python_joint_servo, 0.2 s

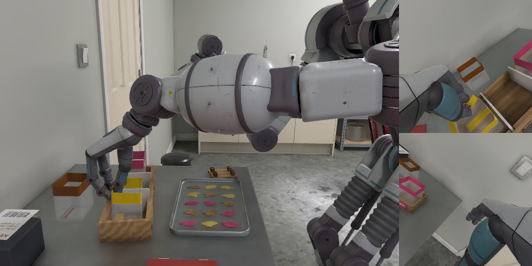R joints 52 8 -5 125 7 -115 9, 667 -189 209, 0 0 -100, 100 0 0, 119, tips 21 -14 152, 30 130 154, 6 130 155. L joints 96 54 -81 90 61 -51 32, 844 302 99, 0 0 -100, -98 20 0, 0, tips 21 -49 154, 30 -65 156, 5 -62 155. Torso joints 464. Base. Camera 713 1006 418, -10 -96 -26, -99 10 0
right.servo_j([0.907, 0.136, -0.085, 2.187, 0.131, -2.002, 0.163])
right.gripper.move(0.119)
right.move_thumb(0.021, -0.014, 0.152)
right.move_index(0.030, 0.130, 0.154)
right.move_middle(0.006, 0.130, 0.155)
left.servo_j([1.681, 0.941, -1.419, 1.578, 1.058, -0.891, 0.562])
left.gripper.move(0.000)
left.move_thumb(0.021, -0.049, 0.154)
left.move_index(0.030, -0.065, 0.156)
left.move_middle(0.005, -0.062, 0.155)
torso.move(0.464)
base.move(0.000, 0.000, 0.000)

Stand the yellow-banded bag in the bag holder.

left.servo_j([1.683, 0.942, -1.417, 1.580, 1.060, -0.894, 0.561])
left.gripper.move(0.004)
left.move_thumb(0.021, -0.044, 0.153)
left.move_index(0.030, -0.073, 0.156)
left.move_middle(0.005, -0.073, 0.155)
